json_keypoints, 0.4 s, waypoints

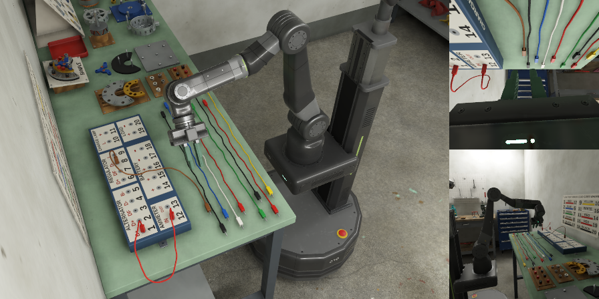R 551 117 117, 3 66 -75, -100 -3 -7, 19. Base. Camera 826 958 1146, -27 -62 -74, -91 42 -1
{"arm": {"points": [546.5, 38.5, 207.9, 570.0, 117.7, 118.7, 531.3, 116.7, 116.1]}, "base": [0.0, 0.0, 0.000]}

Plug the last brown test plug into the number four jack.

{"arm": {"points": [546.1, 40.8, 140.2, 568.8, 124.4, 54.9, 530.1, 126.0, 54.9]}}
